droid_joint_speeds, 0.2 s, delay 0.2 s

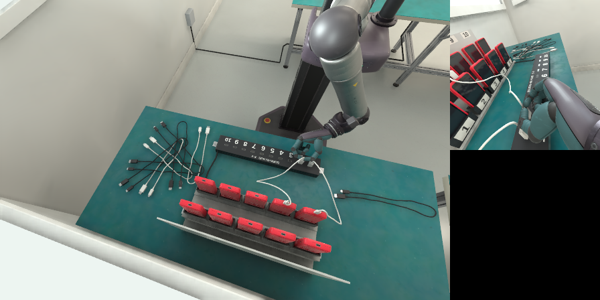R joints 13 73 33 120 -129 93 -126, 500 -21 61, 82 -7 -57, -9 -100 0, 0, tips 18 37 106, 19 56 107, 6 44 74, -10 40 66, -22 39 59. Torso joints 746. Base. Camera 855 -162 754, -42 -18 -89, -29 96 -6

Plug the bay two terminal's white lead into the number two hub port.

[-0.04, 0.06, -0.03, -0.04, -0.01, 0.03, 0.04, 1.00, 0.000, 0.000, 0.000, -0.002, 0.005, -0.001, 0.000, 0.000, 0.000, 0.000, 0.000, 0.000, 0.000, 0.000, 0.000, -0.001, 0.000, 0.000, 0.00]
